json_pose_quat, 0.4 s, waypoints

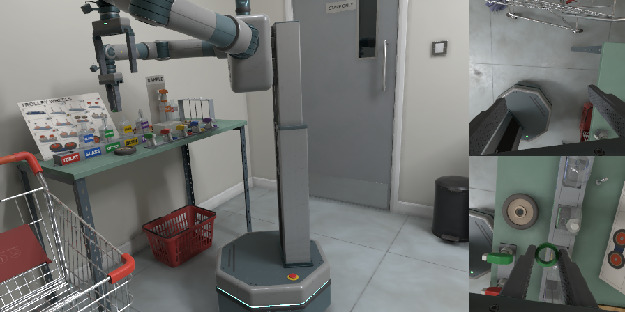R 686 -89 1039, -2 0 -100, 80 -60 -1, 36. L 510 329 1217, 0 0 -100, 90 -43 0, 128. Base. Camera 105 1580 1222, 2 -96 -26, -100 0 -8
{"right": {"position": [0.686, -0.089, 1.039], "rotation": [0.004, -0.896, -0.445, 0.007], "gripper": 0.036}, "left": {"position": [0.510, 0.329, 1.217], "rotation": [0.001, -0.846, -0.533, -0.001], "gripper": 0.128}, "base": [0.000, 0.000, 0.000]}

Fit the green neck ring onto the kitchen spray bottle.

{"right": {"position": [0.745, -0.074, 1.034], "rotation": [0.000, -0.896, -0.445, 0.001], "gripper": 0.031}, "left": {"rotation": [0.000, -0.846, -0.533, -0.001]}}
